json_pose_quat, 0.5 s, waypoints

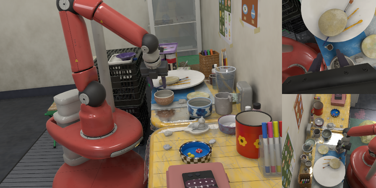R 221 252 568, -22 32 -92, 83 56 0, 46. Camera 1093 -564 1010, -72 59 -37, 66 74 -12
{"arm": {"position": [0.221, 0.252, 0.568], "rotation": [0.175, -0.459, -0.866, -0.090], "gripper": 0.046}}

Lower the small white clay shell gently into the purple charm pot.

{"arm": {"position": [0.211, 0.266, 0.530], "rotation": [0.175, -0.459, -0.867, -0.091]}}
